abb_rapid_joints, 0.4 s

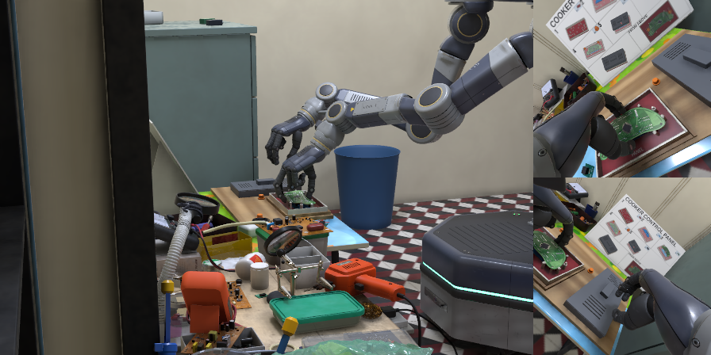R joints 21 24 19 77 36 -69 -59, 561 -377 410, 27 7 -96, 93 24 27, 22, tips 15 29 124, 24 66 126, 6 65 125, -10 40 66, -22 39 60. L joints -26 56 -60 35 9 -60 72, 580 -154 362, 4 0 -100, -100 -1 -4, 52, tips 15 -13 124, 23 -79 125, 6 -80 125, -10 -41 62, -22 -40 56. Torso joints 169. Base. Camera 1129 1888 903, -22 -95 -23, -97 23 -2
T_ROB_R: MoveAbsJ [21.1,24.3,19.3,77.0,36.2,-69.4,-59.2], vmax, fine, tool0;
T_ROB_R: g_MoveTo 22.0;
T_ROB_R: Set_thumb [14.9,28.5,124.4];
T_ROB_R: Set_index [24.2,65.7,125.8];
T_ROB_R: Set_middle [5.9,65.4,125.5];
T_ROB_R: Set_ring [-9.7,40.1,65.8];
T_ROB_R: Set_little [-21.5,38.8,59.7];
T_ROB_L: MoveAbsJ [-26.1,56.5,-60.1,35.5,9.4,-60.1,71.8], vmax, fine, tool0;
T_ROB_L: g_MoveTo 51.7;
T_ROB_L: Set_thumb [15.1,-12.8,124.1];
T_ROB_L: Set_index [23.4,-78.9,125.1];
T_ROB_L: Set_middle [6.4,-80.0,124.8];
T_ROB_L: Set_ring [-9.5,-40.6,62.1];
T_ROB_L: Set_little [-21.6,-40.2,55.6];
Set_torso [169.0];
Set_base [0.0,0.0,0.0];

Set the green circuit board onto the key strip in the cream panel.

T_ROB_R: g_MoveTo 22.5;
T_ROB_R: Set_thumb [14.8,27.7,125.1];
T_ROB_R: Set_index [24.3,65.6,125.8];
T_ROB_R: Set_middle [5.9,65.5,125.5];
T_ROB_R: Set_little [-20.6,38.9,59.7];
T_ROB_L: MoveAbsJ [-26.6,56.7,-60.0,34.5,9.5,-59.6,71.9], vmax, fine, tool0;
T_ROB_L: g_MoveTo 36.7;
T_ROB_L: Set_thumb [15.3,-16.9,123.8];
T_ROB_L: Set_index [23.1,-76.6,124.9];
T_ROB_L: Set_middle [6.4,-78.7,124.6];
T_ROB_L: Set_ring [-9.6,-40.4,62.1];
T_ROB_L: Set_little [-21.5,-40.3,55.5];
Set_base [0.1,0.2,0.0];
